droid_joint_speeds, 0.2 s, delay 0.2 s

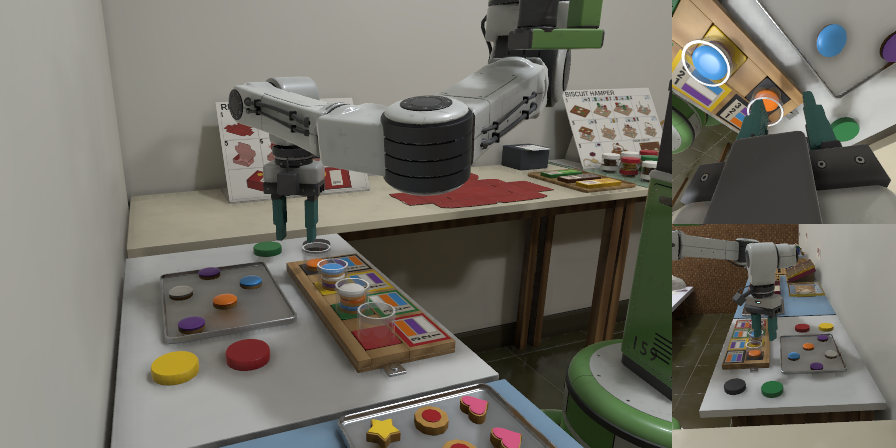R joints -49 78 88 115 -80 -96 -132, 708 -60 89, 0 0 -100, 92 -40 0, 43. Torso joints 337. Base. Camera 811 800 372, -19 -94 -30, -98 20 -1

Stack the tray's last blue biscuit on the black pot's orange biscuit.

[0.12, -0.01, 0.00, -0.43, 0.07, 0.06, 0.59, 0.54, 0.000, 0.000, 0.000, 0.00]
